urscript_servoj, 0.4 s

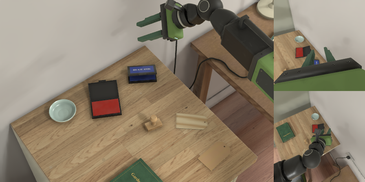R joints 89 105 40 -54 -86, 198 -774 281, 53 -58 -61, -43 -81 40, 39. Torso joints 848. Camera 725 64 1359, -30 -49 -82, -85 52 -1
servoj([1.5523, 0.105, 0.7065, -0.9372, -1.4949])
rq_move(164)
set_torso([0.848])

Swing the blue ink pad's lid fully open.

servoj([1.5491, 0.107, 0.6865, -0.9456, -1.4813])
set_torso([0.800])
